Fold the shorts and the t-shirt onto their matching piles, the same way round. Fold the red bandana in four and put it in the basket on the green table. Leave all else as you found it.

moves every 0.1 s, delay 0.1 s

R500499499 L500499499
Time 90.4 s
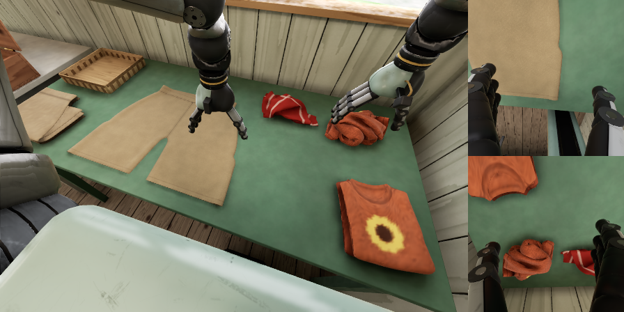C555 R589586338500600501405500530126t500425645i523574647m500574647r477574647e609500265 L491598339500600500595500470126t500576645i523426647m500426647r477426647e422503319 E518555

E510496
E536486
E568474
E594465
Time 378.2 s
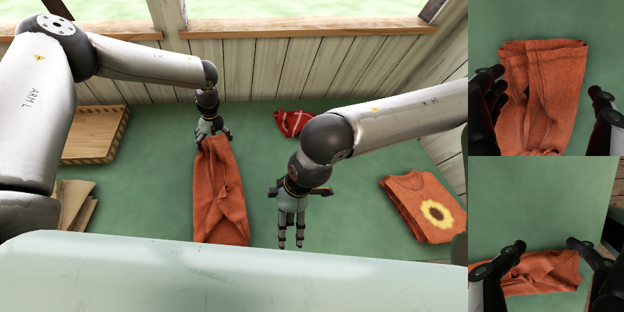C557 R536634289500600499506499400055t500463645i523602629m500536647r477603629e605548305 L480654363500600500597500524114t500570645i523438647m500439647r477437646e429542324 E505557

L495499498500501500500t500491500i500512500m500510500r500511500
L496499498t500489499i500505500m500505500r500505500
L496498499t500489499i500505500m500504500r500505500
L496498499500501500500t500490499
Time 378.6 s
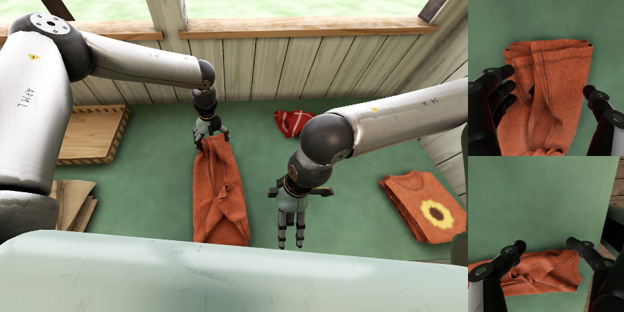C557 R536634289500600499506499400055t500463645i523602629m500536647r477603629e605548305 L478654362500600500597500523093t500561645i523450647m500450647r477449646e428541324 E505557

L495499498t500494500i500501500m500501500r500501500
L495499498t500494501i500505500m500505500r500506500
L496498499501501500500t500500501i500501500m500501500r500501500
L496498499t500497500
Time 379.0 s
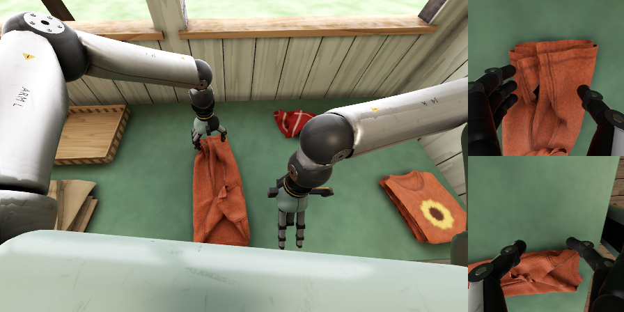C557 R536634289500600499506499400055t500463645i523602629m500536647r477603629e605548305 L476654362500600500598500522084t500554645i523452647m500452647r477451646e426541324 E505557

L496498498t500496500i500501500m500501500r500501500
Lt500497499i500499500m500499500r500499500
L499499499
hold
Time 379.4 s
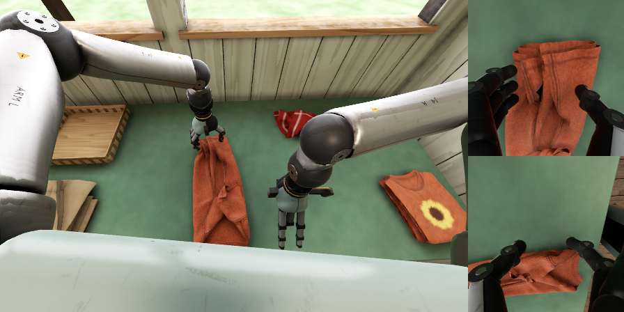C557 R536634289500600499506499400055t500463645i523602629m500536647r477603629e605548305 L475653362500600501598500521079t500550645i523453647m500453647r477453646e425540323 E505557

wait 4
L500500499
L500503499
L500504499
L500505499
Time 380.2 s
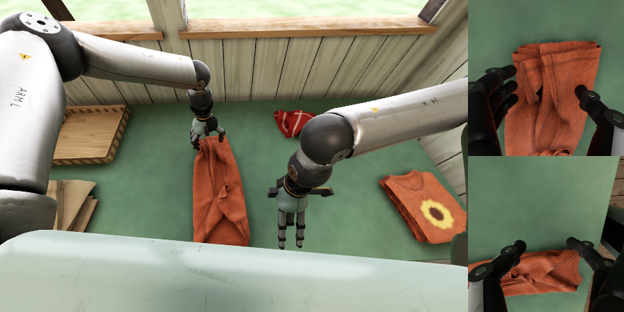C557 R536634289500600499506499400055t500463645i523602629m500536647r477603629e605548305 L475654362500600501598500521080t500550645i523453647m500453647r477452646e425541323 E505557

L499505499
L499504499
L499504499
L500505499499500499500
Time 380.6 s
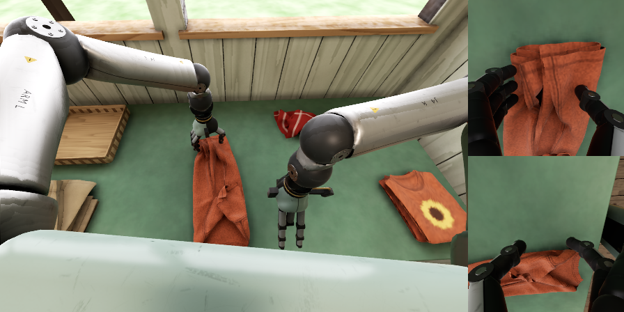C557 R536634289500600499506499400055t500463645i523602629m500536647r477603629e605548305 L475657362500600501598500521080t500550645i523453647m500453647r477452646e425542324 E505557

L500505499
L500504499
L500504498
L500504498
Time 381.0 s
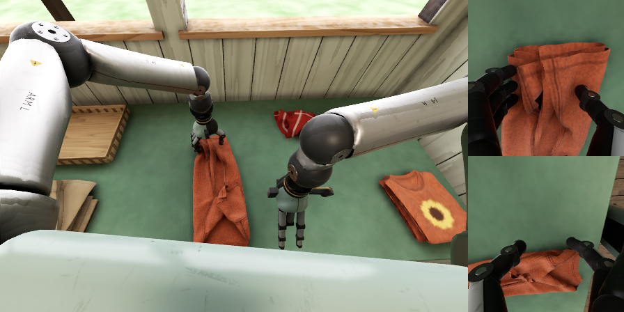C557 R536634289500600499506499400055t500463645i523602629m500536647r477603629e605548305 L475659362501600500598500521080t500550645i523453647m500453647r477452646e425544324 E505557

L500504499
L500505499
L499505499
L499505499
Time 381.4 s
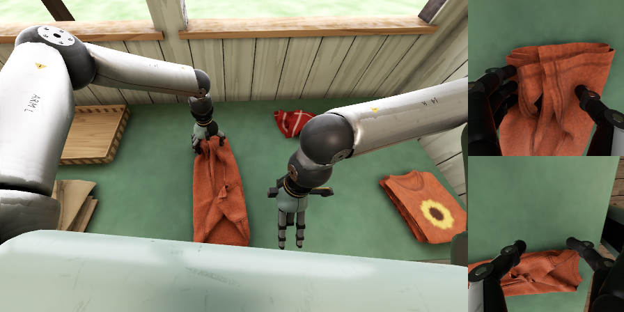C557 R536634289500600499506499400055t500463645i523602629m500536647r477603629e605548305 L475661362501600500598500521080t500550645i523452646m500453647r477452646e426546324 E505557

L500499499
Lm500499500
hold
Lt500500501
